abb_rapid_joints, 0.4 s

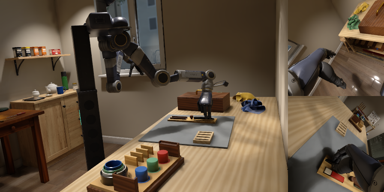R joints 14 45 -18 39 -12 -104 130, 511 -356 43, 4 5 -100, -70 -71 -6, 5, tips 15 37 124, 24 56 125, 6 57 126, -10 42 56, -22 41 51. L joints 39 7 7 141 19 -114 -18, 306 334 264, 0 0 -100, -97 -25 0, 96, tips 15 12 123, 21 -106 124, 4 -106 125, -13 -107 122, -28 -104 102. Torso joints 687. Base. Camera -220 -1501 432, 29 94 -18, 95 -31 -9
T_ROB_R: MoveAbsJ [14.0,44.5,-17.7,38.9,-12.5,-104.4,130.3], vmax, fine, tool0;
T_ROB_R: g_MoveTo 5.2;
T_ROB_R: Set_thumb [14.9,36.6,124.4];
T_ROB_R: Set_index [24.2,56.4,125.5];
T_ROB_R: Set_middle [6.0,57.2,125.6];
T_ROB_R: Set_ring [-9.7,42.4,56.0];
T_ROB_R: Set_little [-21.7,41.4,51.2];
T_ROB_L: MoveAbsJ [38.7,6.7,6.6,141.5,19.1,-114.1,-18.0], vmax, fine, tool0;
T_ROB_L: g_MoveTo 96.0;
T_ROB_L: Set_thumb [15.0,12.0,123.1];
T_ROB_L: Set_index [21.1,-105.7,124.2];
T_ROB_L: Set_middle [4.0,-106.2,125.3];
T_ROB_L: Set_ring [-12.6,-106.9,121.5];
T_ROB_L: Set_little [-28.2,-104.4,102.2];
Set_torso [686.5];
Set_base [0.0,0.0,0.0];

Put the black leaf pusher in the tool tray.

T_ROB_R: MoveAbsJ [14.0,44.7,-17.2,38.4,-12.4,-104.6,131.3], vmax, fine, tool0;
T_ROB_R: g_MoveTo 0.0;
T_ROB_R: Set_thumb [16.1,49.8,120.3];
T_ROB_R: Set_index [22.5,49.7,123.3];
T_ROB_R: Set_middle [5.6,50.8,122.7];
T_ROB_R: Set_ring [-9.9,41.9,56.3];
T_ROB_R: Set_little [-21.4,41.5,51.3];
